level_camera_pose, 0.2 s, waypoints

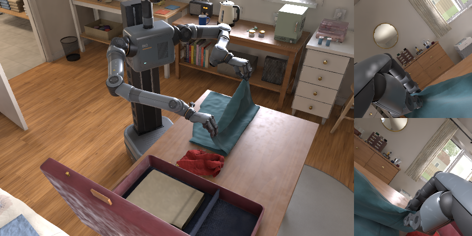R 169 961 1106, 52 79 -34, 65 -62 -44, 2, tips 16 34 124, 24 51 125, 6 54 127, -13 48 121. L 377 862 1454, 45 83 -32, -68 56 48, 0, tips 17 -35 124, 24 -51 125, 6 -50 126, -13 -48 121. Base. Camera 1054, -1 62 79, 100 2 0
R542740526552579466565438456002t500500500i500500500m500500500r500500500 L594715614545583468432556548000t500500500i500500500m500500500r500500500 B500500500

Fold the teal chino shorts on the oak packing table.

R541741528554577465564436458000t505537483i498477489m500485492 L589718617549580466434560546000t505463482i498522489m500513493
